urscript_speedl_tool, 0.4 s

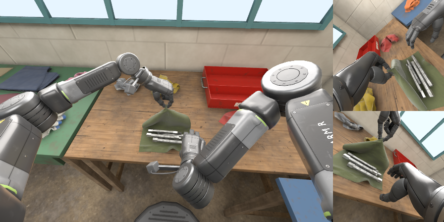R 74 491 243, 6 94 32, 18 -33 93, 70, tips 15 5 125, 21 90 125, 4 89 125, -13 90 122, -27 92 108. L -5 423 404, 11 99 0, -99 11 1, 0, tips 13 -42 123, 16 -57 124, 7 -45 63, -10 -43 56, -22 -41 51. Base. Head 4 46. Camera 1377, 0 75 66, 100 0 0

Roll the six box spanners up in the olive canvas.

speedl(in_tool([0.020, -0.003, 0.003, -0.02, -0.01, 0.00]), a=5) # right
rq_move(69) # right
set_thumb([0.000, 0.000, 0.000]) # right
set_index([0.000, 0.000, 0.000]) # right
set_middle([0.000, 0.000, 0.000]) # right
set_ring([0.000, 0.000, 0.000]) # right
set_little([0.000, 0.000, 0.000]) # right
speedl(in_tool([-0.024, -0.005, 0.002, 0.07, 0.03, 0.00]), a=5) # left
rq_move(255) # left
set_thumb([0.000, 0.000, 0.000]) # left
set_index([0.000, 0.000, 0.000]) # left
set_middle([0.000, 0.000, 0.000]) # left
set_ring([0.000, 0.000, 0.000]) # left
set_little([0.000, 0.000, 0.000]) # left
set_base([0.000, 0.000, 0.000])
set_head([0.00, 0.00])
